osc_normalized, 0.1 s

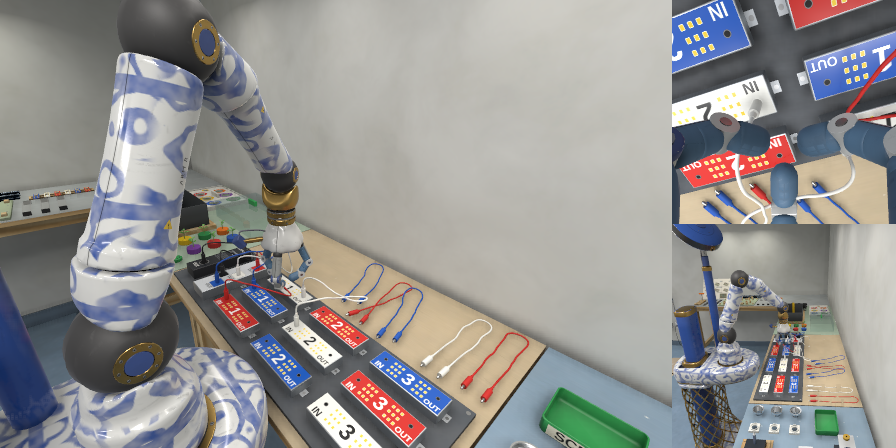R 380 168 136, -1 1 -100, 75 66 0, 21, tips 0 -18 133, 16 9 133, -16 9 133. Base. Camera 42 -385 538, 62 69 -37, 75 -66 1

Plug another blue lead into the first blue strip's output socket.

[0.062, -0.004, 0.009, 0.007, 0.017, 0.111, 0.71, 0.000, 0.000, 0.000, 0.000, 0.000, 0.000, 0.000, 0.000, 0.000, 0.000, 0.000, 0.000]
